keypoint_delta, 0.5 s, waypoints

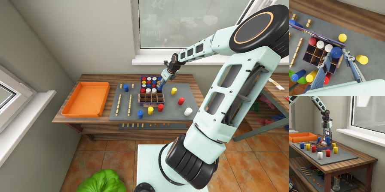R 146 569 581, -19 95 25, 80 1 60, 43. Base. Head 0 52. Camera 737, 0 78 62, 100 0 0

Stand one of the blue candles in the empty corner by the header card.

R500525499504500504497500499
